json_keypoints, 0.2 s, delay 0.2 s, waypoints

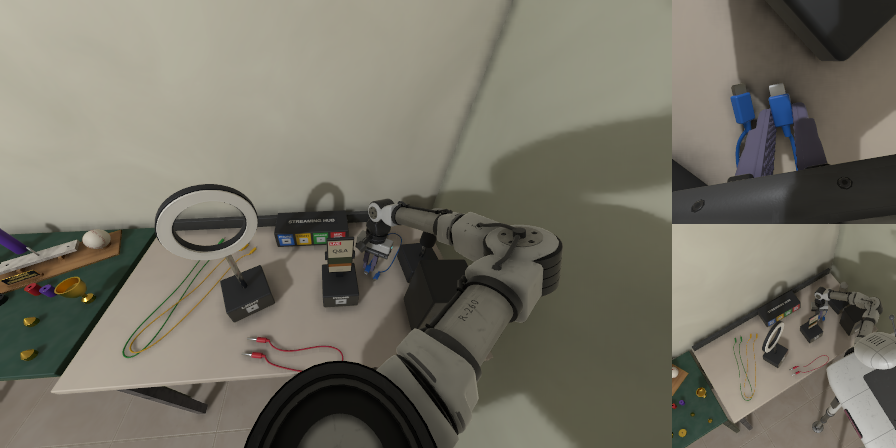R 719 -93 30, -19 8 -98, 44 90 -1, 17. Base. Camera 253 3 683, 72 3 -70, 4 -100 0
{"arm": {"points": [742.1, -103.4, 147.0, 710.8, -110.0, 29.9, 726.8, -76.9, 29.6]}, "base": [0.0, 0.0, 0.000]}

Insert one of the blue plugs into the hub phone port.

{"arm": {"points": [763.3, -77.4, 189.8, 737.3, -66.2, 72.5, 759.4, -50.8, 72.1]}, "base": [0.6, -0.6, 0.000]}
